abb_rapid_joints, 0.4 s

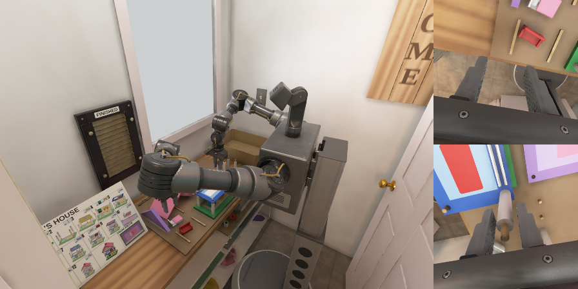R joints 108 9 -108 110 -70 11 107, 455 -62 195, 0 0 -100, 99 -11 0, 28. L joints 127 51 -128 120 -72 16 -32, 448 369 242, 0 -1 -100, -11 -99 1, 46. Torso joints 761. Base. Camera -81 851 924, 45 -75 -48, -86 -51 -1
T_ROB_R: MoveAbsJ [107.5,8.8,-108.0,109.9,-69.7,11.2,106.7], vmax, fine, tool0;
T_ROB_R: g_MoveTo 27.5;
T_ROB_L: MoveAbsJ [126.7,50.8,-127.8,119.8,-71.8,15.6,-32.1], vmax, fine, tool0;
T_ROB_L: g_MoveTo 46.2;
Set_torso [761.1];
Set_base [0.0,0.0,0.0];

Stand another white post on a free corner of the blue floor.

T_ROB_R: MoveAbsJ [108.2,8.8,-107.5,110.0,-70.0,12.0,106.8], vmax, fine, tool0;
T_ROB_R: g_MoveTo 29.0;
